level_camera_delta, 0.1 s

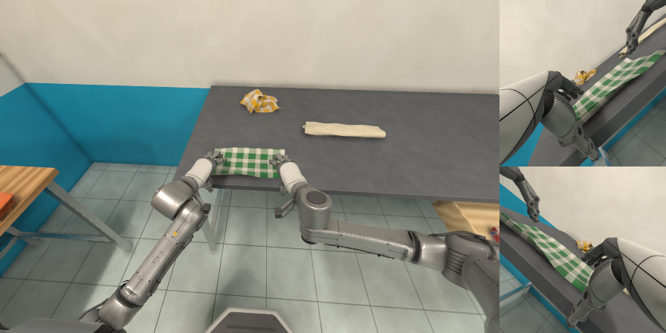R 99 560 452, -13 83 54, -21 -55 81, 103, tips 9 -9 133, 25 110 135, 7 111 135, -11 112 132. L -119 562 466, 20 84 51, -31 54 -78, 104, tips 9 9 133, 25 -111 135, 7 -112 135, -12 -113 132. Base. Head 3 48. Camera 1387, 0 74 67, 100 0 0

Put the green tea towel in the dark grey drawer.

R501525499502500501499t500501501i500499500m500500500r500500500 L498524499503500498500t500500500i500499500m500500500r500500500 B500500500
